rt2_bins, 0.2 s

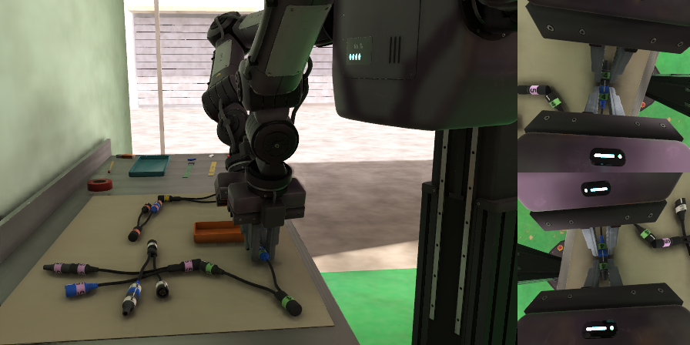R 267 -126 844, 12 55 -83, 98 -19 1, 15. L 274 -91 840, -7 -28 -96, -98 19 2, 16. Base. Camera 620 575 1136, -44 -87 -22, -89 45 0

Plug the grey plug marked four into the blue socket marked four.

0 128 124 129 124 129 127 255 128 128 128 128 128 128 255 128 128 128
